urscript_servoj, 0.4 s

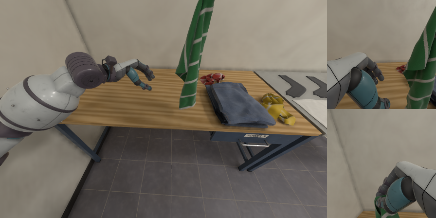R joints 123 61 -66 114 82 -29 70, 740 -94 1350, 19 88 -43, 90 2 44, 0, tips 20 48 153, 30 65 155, 6 59 154. L joints 73 56 -33 130 54 -56 71, 687 114 1051, 18 -67 -72, -97 -2 -23, 50, tips 21 -23 153, 30 -93 155, 6 -94 154. Torso joints 373. Base. Head 5 45. Camera 236 7 1326, 70 6 -71, 9 -100 0
servoj([2.1554, 1.0619, -1.1477, 1.9840, 1.4346, -0.5137, 1.2257]) # right
rq_move(255) # right
set_thumb([0.020, 0.048, 0.153]) # right
set_index([0.030, 0.065, 0.155]) # right
set_middle([0.006, 0.059, 0.154]) # right
servoj([1.2747, 0.9745, -0.5692, 2.2635, 0.9415, -0.9801, 1.2363]) # left
rq_move(148) # left
set_thumb([0.021, -0.023, 0.153]) # left
set_index([0.030, -0.093, 0.155]) # left
set_middle([0.006, -0.094, 0.154]) # left
set_torso([0.373])
set_base([0.000, 0.000, 0.0000])
set_head([0.0875, 0.7854])

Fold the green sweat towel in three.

servoj([2.1371, 1.0633, -1.1542, 2.0041, 1.3833, -0.5200, 1.2643]) # right
set_thumb([0.025, 0.077, 0.141]) # right
set_index([0.028, 0.043, 0.145]) # right
set_middle([0.007, 0.052, 0.150]) # right
servoj([1.1923, 0.9537, -0.5192, 2.1950, 1.0283, -0.7696, 1.1946]) # left
set_middle([0.005, -0.093, 0.154]) # left
set_base([0.000, 0.000, 0.0001])
